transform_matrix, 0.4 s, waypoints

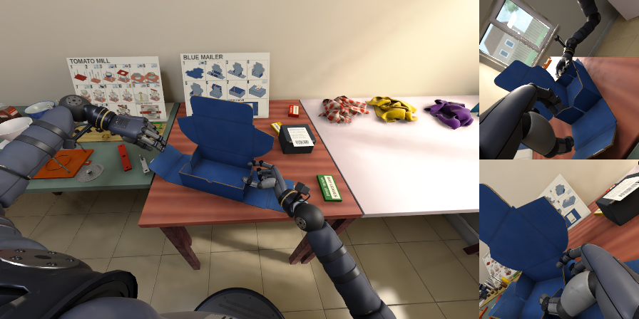R 488 94 67, 4 99 -16, 100 -4 4, 35, tips 25 13 123, 19 82 126, 6 45 62, -10 42 56, -22 41 51. L 464 414 121, 30 -33 -89, 3 94 -34, 47, tips 15 -15 125, 23 -77 125, 6 -78 125, -10 -40 66, -21 -40 59. Base. Camera 124 21 522, 66 19 -73, 28 -96 0
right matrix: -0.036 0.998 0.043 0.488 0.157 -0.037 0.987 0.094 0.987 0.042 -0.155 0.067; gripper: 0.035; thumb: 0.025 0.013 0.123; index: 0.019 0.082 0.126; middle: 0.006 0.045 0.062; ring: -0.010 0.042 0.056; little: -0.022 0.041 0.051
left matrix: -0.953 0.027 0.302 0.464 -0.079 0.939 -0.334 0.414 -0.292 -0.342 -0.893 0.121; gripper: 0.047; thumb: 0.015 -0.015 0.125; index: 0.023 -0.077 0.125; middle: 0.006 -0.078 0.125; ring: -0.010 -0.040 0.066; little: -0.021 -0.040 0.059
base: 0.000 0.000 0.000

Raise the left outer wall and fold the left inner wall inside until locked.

right matrix: -0.016 0.999 0.038 0.488 0.173 -0.035 0.984 0.095 0.985 0.022 -0.172 0.053; gripper: 0.020; thumb: 0.016 0.017 0.123; index: 0.016 0.078 0.125; little: -0.021 0.041 0.051
left matrix: -0.954 0.026 0.299 0.465 -0.079 0.940 -0.333 0.438 -0.289 -0.341 -0.894 0.113; gripper: 0.031; thumb: 0.015 -0.024 0.125; index: 0.023 -0.068 0.125; middle: 0.006 -0.069 0.125; little: -0.021 -0.040 0.058
